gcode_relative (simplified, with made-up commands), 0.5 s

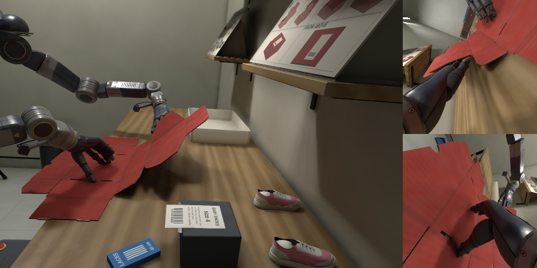R 467 -118 813, 55 1 -84, 4 100 4, 96, tips 13 -14 122, 20 106 124, 4 106 125, -13 107 122, -28 104 102. L 672 141 851, 49 -24 -84, 9 97 -23, 29, tips 55 -104 75, 27 -144 97, 4 -152 102, -18 -145 98, -39 -121 88. Base. Camera 690 -889 1193, 10 95 -30, 99 -8 9

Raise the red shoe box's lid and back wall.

T1 G91 G1 X0.0 Y0.0 Z0.0 A0.0 B0.0 C0.0 S90.1
T1 M100 (thumb) 2.0 2.1 0.1
T1 M100 (index) 0.9 -0.1 0.0
T2 G91 G1 X-59.3 Y-1.1 Z39.8 A-0.5 B0.1 C-7.5 S30.0
T2 M100 (index) -0.1 0.2 -0.5
T2 M100 (middle) 0.3 0.1 1.0
